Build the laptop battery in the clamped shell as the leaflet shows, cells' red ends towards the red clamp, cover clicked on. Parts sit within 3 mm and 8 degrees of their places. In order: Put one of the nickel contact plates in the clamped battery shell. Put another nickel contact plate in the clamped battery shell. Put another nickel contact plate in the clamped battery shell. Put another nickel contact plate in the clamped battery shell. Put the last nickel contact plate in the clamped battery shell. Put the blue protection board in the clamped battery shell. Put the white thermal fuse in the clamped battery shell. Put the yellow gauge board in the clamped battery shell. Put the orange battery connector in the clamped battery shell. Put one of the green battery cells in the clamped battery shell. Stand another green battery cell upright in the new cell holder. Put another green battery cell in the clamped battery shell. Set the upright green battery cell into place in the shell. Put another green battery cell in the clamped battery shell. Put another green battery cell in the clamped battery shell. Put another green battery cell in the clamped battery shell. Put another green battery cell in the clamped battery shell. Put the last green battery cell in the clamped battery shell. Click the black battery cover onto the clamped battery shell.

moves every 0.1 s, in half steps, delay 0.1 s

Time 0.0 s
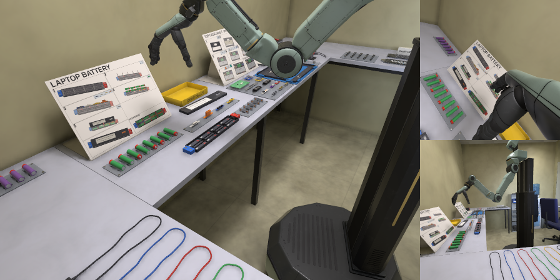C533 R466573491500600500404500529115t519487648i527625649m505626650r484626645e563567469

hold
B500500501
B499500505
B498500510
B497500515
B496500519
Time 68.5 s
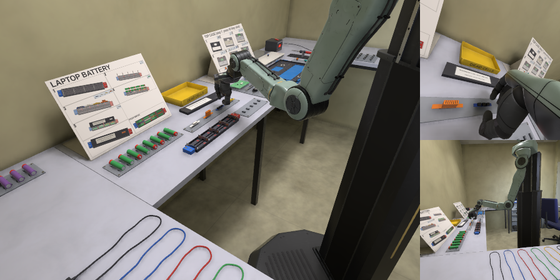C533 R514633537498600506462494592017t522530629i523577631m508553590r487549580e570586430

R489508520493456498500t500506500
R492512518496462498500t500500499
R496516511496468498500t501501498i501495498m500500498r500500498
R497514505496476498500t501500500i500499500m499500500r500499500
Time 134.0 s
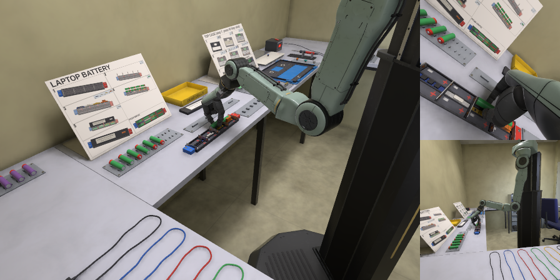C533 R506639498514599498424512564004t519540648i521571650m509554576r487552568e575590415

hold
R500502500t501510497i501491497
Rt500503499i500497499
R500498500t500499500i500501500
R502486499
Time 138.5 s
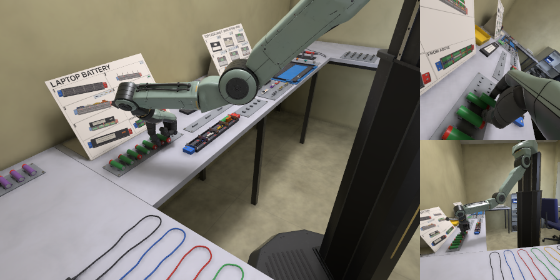C533 R454641467501600501562499579008t519536648i521575650m508552587r487548577e520566418

Rt500502500i500498500m500500503r500500503
Rt500505500i500496500
Ri500495500
Rt500499500i500495500
Rt501504499i501496499r500500499
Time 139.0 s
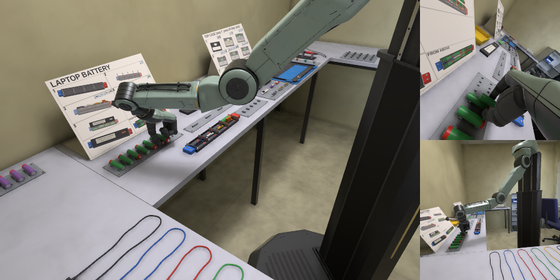C533 R454641467500600501562499579005t519538649i521573651m508552589r487548580e520566418

Rt501510497i501491497m500500497r500500497
Rt501516495i502487495m500499496r500500496
Rm500500496r500500496
R500496500i502487496m500500496r500500497
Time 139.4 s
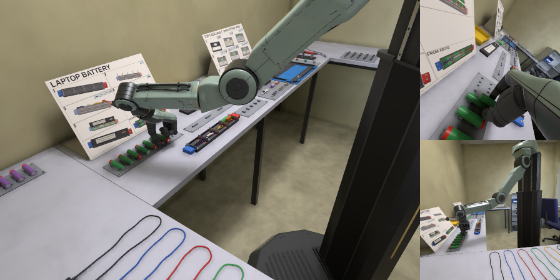C533 R454641467501600501562499579003t519540648i521572650m508552586r487548576e520566418

R500478500m500500496r500500497
R507464505500494500500m500500496r500500497
R524460516500486497500m500500496r500501497
R546466526502476496500t502513496m500500496r500501497
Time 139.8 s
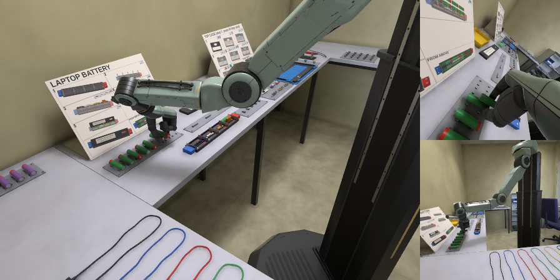C533 R455637467501600501560499580003t519540648i521572650m508552582r487548573e522568418

R560480535503466495500
R571492542505462493500m500501497r500501497
R577496547505456493500
R583498550508448493500
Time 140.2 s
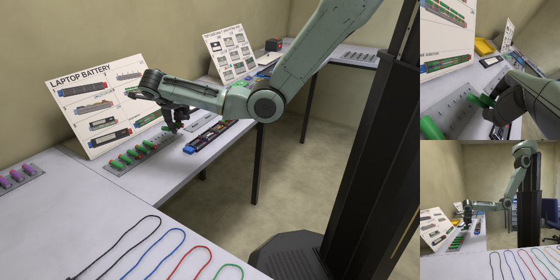C533 R469631476505600504535495593003t519540648i521572650m508553577r487550569e539579416

R586500550509442492500m500501499r500502499
R587502549510442494500
R586502547510442496500
R576500542509446498500
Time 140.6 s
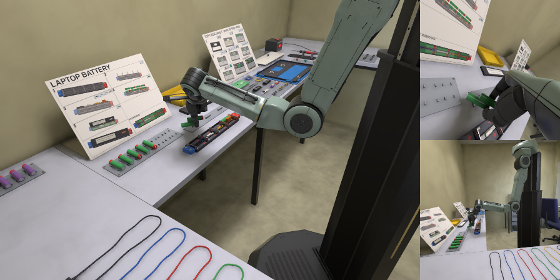C533 R489631488506599512491489599004t519540648i521572650m508554576r487552567e564589412

R567500537510454499500
R561500534510460499500
R559502534507462499500
R554500532507466499500
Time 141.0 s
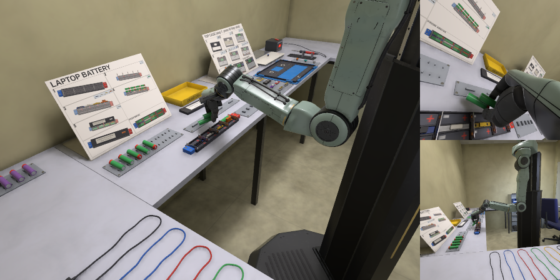C533 R503631497502598519457483589004t519540648i521572650m508554576r487552567e581591404

R552500529507470502500
R552500529506470500500
R552502529506472500500
R553502531506474500500
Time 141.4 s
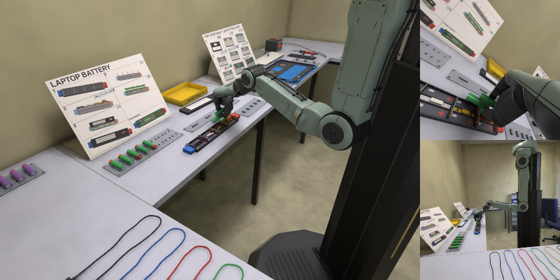C533 R515631504497597523437480575004t519540648i521572650m508554576r487552567e586591400

R557502532506474500500
R552504529506476500500
R538510523503484500500
R520512514503492500500
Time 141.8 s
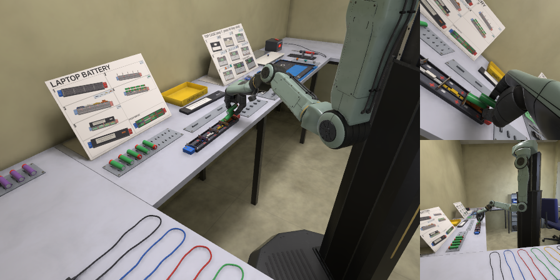C533 R526632511491596526424476561004t519540648i521572650m508554576r487552567e585591400

R507510505502496499500
R502506499
hold
hold
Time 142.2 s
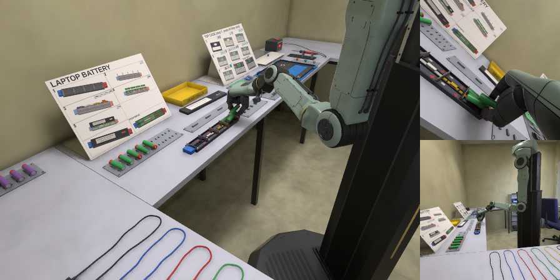C533 R528634512490596527423476559004t519540648i521572650m508554576r487552567e585591401

hold
hold
hold
R501504502492498507500
R503510503486498512500
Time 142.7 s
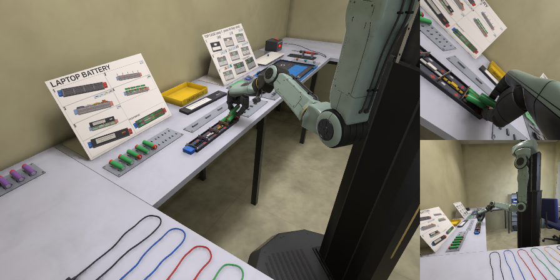C533 R528634512491596527423476559004t519540648i521572650m508554576r487552567e585591401

R503514503
R500512500
R499510498
R499506498
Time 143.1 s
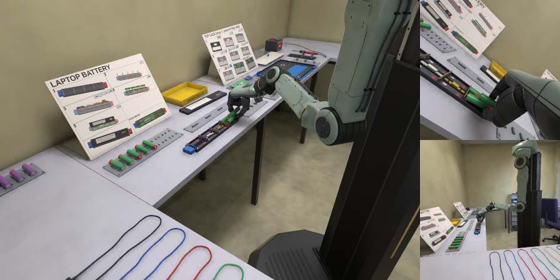C533 R528637512485597521423476559004t519540648i521572650m508554576r487552567e584591403

R500504500
R500502500
hold
hold
